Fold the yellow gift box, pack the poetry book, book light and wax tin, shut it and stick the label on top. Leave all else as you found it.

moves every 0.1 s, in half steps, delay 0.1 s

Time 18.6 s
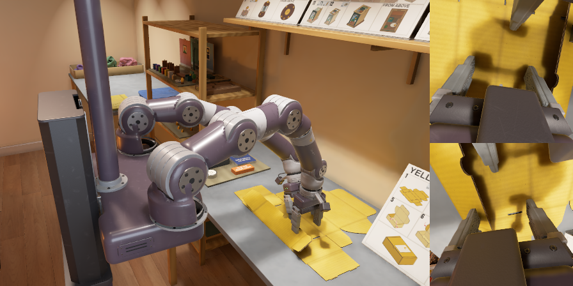C524 R580686486502600502591498542081e545575457 L585691505520588457409500458087e519602516

R498490496
R488454492501504493500
R473426481502516495500
R458422472501526497500
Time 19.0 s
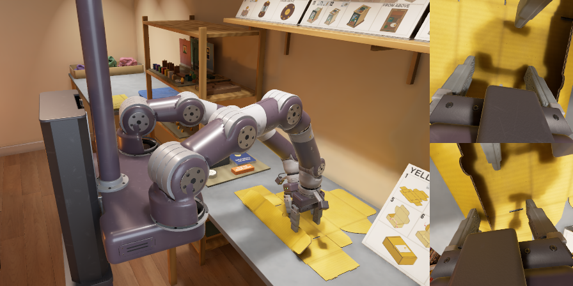C524 R579682485504600502591495541080e544569457 L585691505520588456409500458087e519601517

R470450480500520500500
R488484492
R497498499
hold
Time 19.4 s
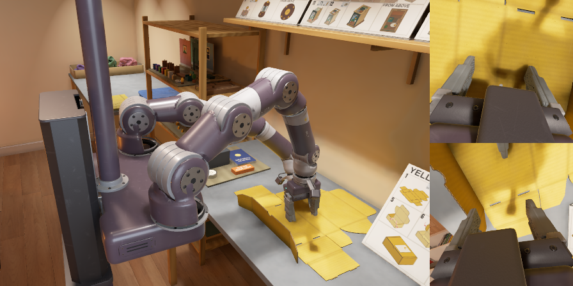C524 R573671481505600502596494528080e539557454 L585691506520588457409500458088e519601517

hold
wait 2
R500502500
hold
hold
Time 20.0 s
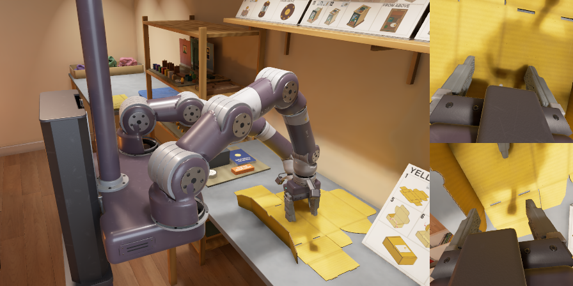C524 R573671481505600502596495529080e539557454 L585691506520588457409500458088e519601516

hold
R469500489500490500500
R442504479500482500500
R449526480499478498500
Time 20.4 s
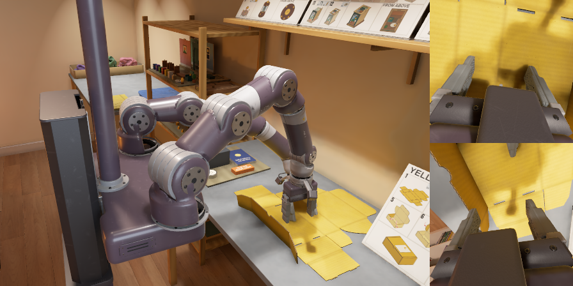C524 R568671479505600502594494533080e538555454 L585691506519588457409500458088e519601516

R469544487499478498500
R499532498500488500500
R524510512
R538500519
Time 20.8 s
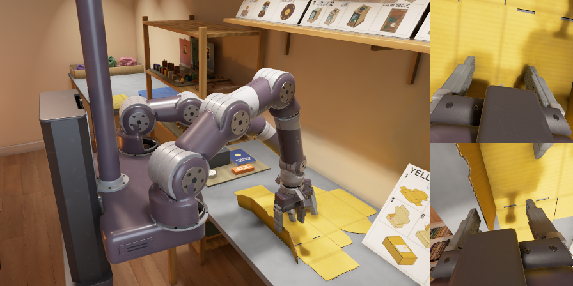C524 R564677478506600503589493544080e538557455 L585691506520588457409500458088e519601516

R545500520
R548508523
R548518523
R542526519
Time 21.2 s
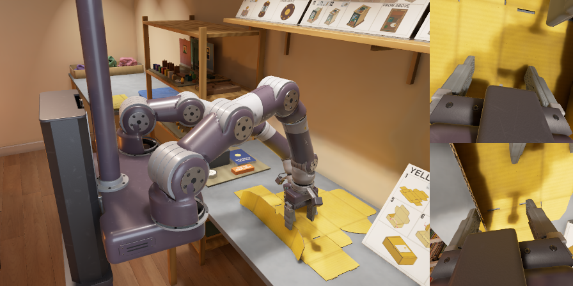C524 R574679483505600503590494544080e541562456 L585691506520588457409500458088e519601516

R535530516
R527530513
R521530509
R516530507
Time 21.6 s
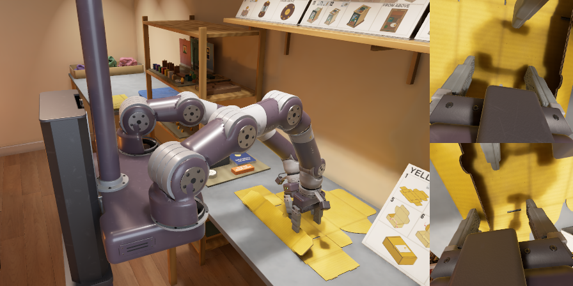C524 R580684486504600502590495544082e544572457 L585691506520588457409500458088e519601516

R515534505
R513536505
R512536504
R510528503
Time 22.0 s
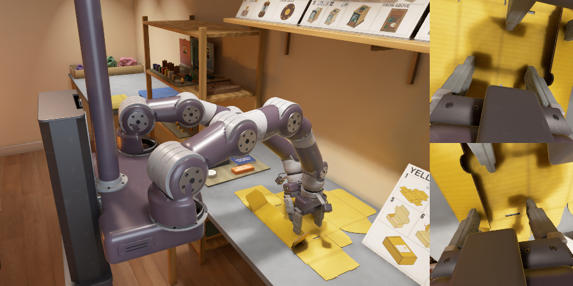C524 R581687487502600502590497544081e545577457 L585691506520588457409500458088e519602516

hold
hold
hold
hold
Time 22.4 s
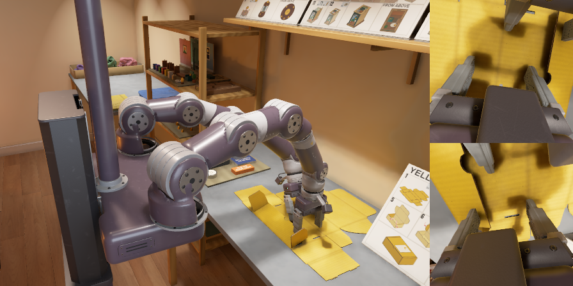C524 R582688487502600502590497544081e546578457 L585691506520588457409500458088e519602517

R504514500
R499482498
R488444492501502493500
R472420479502516495500
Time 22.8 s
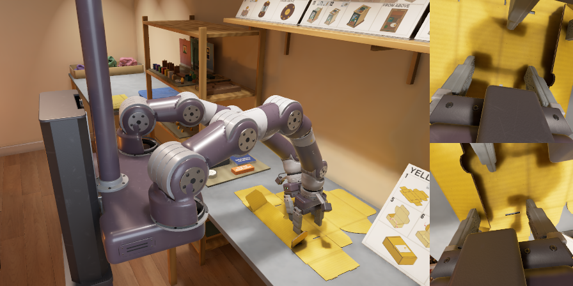C524 R581684486504600502590496544080e545575457 L585691506520588456409500458088e519602517

R457420470502526499500
R469450478501520502500
R488482492
hold
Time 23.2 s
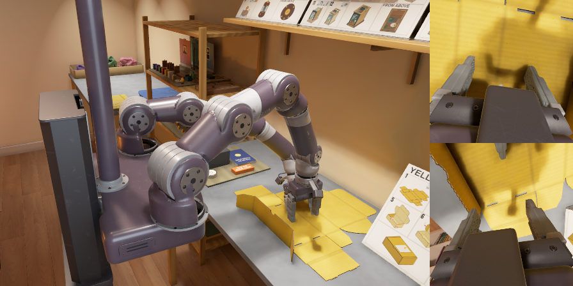C524 R575671481505600503595494532080e540558454 L585691506520588457409500458088e519602517

hold
hold
R470490475502532499460
R441484451504562498460
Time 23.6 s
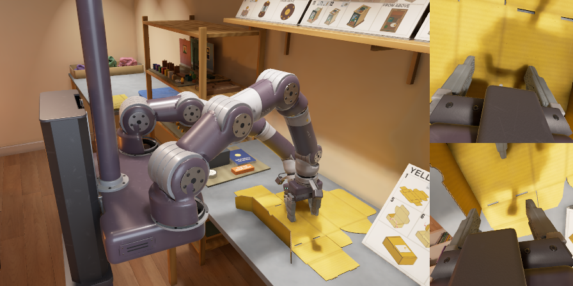C524 R574671481505600502596495528080e540558454 L585691506519588457409500458088e519601516

R431486442504572498460
R431492442503574501460
R433502443500574504461
R436514444497576508500
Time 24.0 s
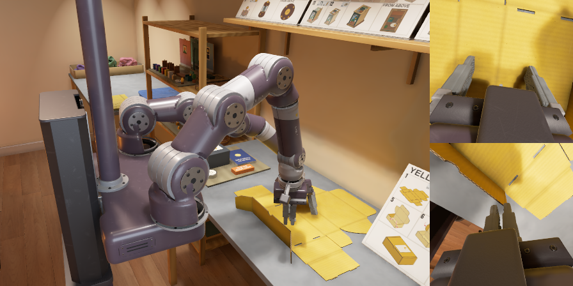C524 R559668468507600501596494474000e534547450 L585691506520588457409500458088e519602517

R447540450493576509500
R463564463489574509500
R490578487492574501500
R516578502497570493500
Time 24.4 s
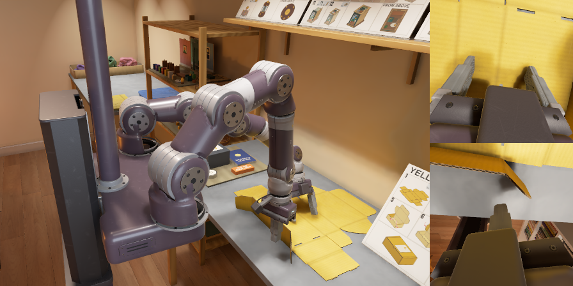C524 R549679459500600493566495425000e535552450 L585691506520588457409500458088e519601517

R529554492498542486500
R539526473500514478500
R553510472505502474500
R568504481506498478500
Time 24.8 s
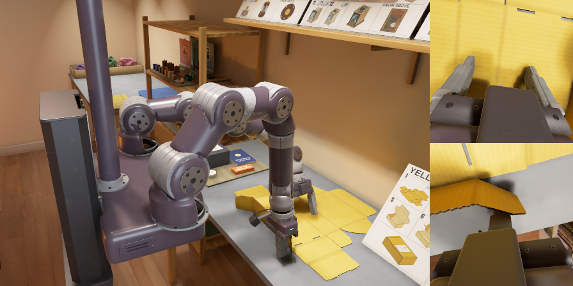C524 R556689455510599492543488411000e536565449 L585691506519588457409500458088e519601516

R575500499506498489500
R575496519504500500500
R566494540503500507500
R554494553503500512500
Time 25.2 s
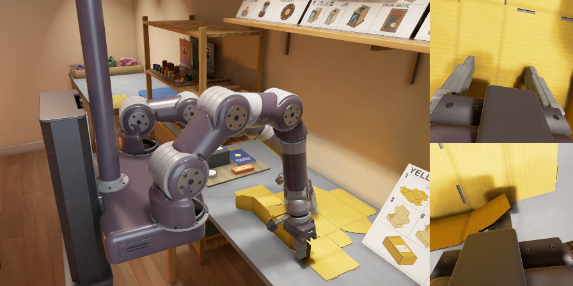C524 R571689456515599496543490410000e541567445 L585691506520588457409500458088e519601517

R532496567502500521500
R510496578503500529500
R492496575505498528500
R479498558507498523500
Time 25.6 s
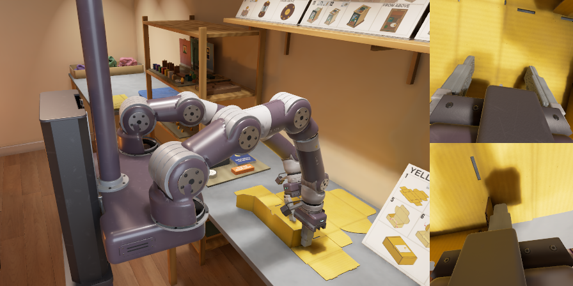C524 R576689471497600497544499410000e548571451 L585691506520588457409500458088e519601516

R466498544508500520500
R459500532508500519500
R456504520506500515500
R457504511506500510500
